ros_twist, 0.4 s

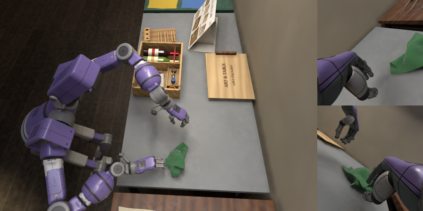R 571 -200 44, 59 18 -79, 76 23 62, 22, tips 15 29 124, 21 65 125, 3 65 125, -12 66 122. L 654 10 106, 0 1 -100, -97 24 0, 30, tips 15 -25 124, 21 -69 125, 4 -70 125, -13 -70 122. Base. Camera 656 -617 1202, -9 56 -83, 99 9 -4

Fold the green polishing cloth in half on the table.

right_twist: {linear: {x: 0.012, y: 0.008, z: -0.020}, angular: {x: 0.02, y: -0.07, z: 0.03}}
right_gripper: {position: 0.022}
right_thumb: {thumb_x: 0.000, thumb_y: 0.000, thumb_z: 0.000}
right_index: {index_x: 0.000, index_y: 0.000, index_z: 0.000}
right_middle: {middle_x: 0.000, middle_y: 0.000, middle_z: 0.000}
right_ring: {ring_x: 0.000, ring_y: 0.000, ring_z: 0.000}
left_twist: {linear: {x: 0.013, y: -0.028, z: -0.013}, angular: {x: -0.01, y: 0.01, z: 0.12}}
left_gripper: {position: 0.030}
left_thumb: {thumb_x: 0.000, thumb_y: 0.000, thumb_z: 0.000}
left_index: {index_x: 0.000, index_y: 0.000, index_z: 0.000}
left_middle: {middle_x: 0.000, middle_y: 0.000, middle_z: 0.000}
left_ring: {ring_x: 0.000, ring_y: 0.000, ring_z: 0.000}
cmd_vel: {linear: {x: 0.000, y: 0.000}, angular: {z: 0.000}}
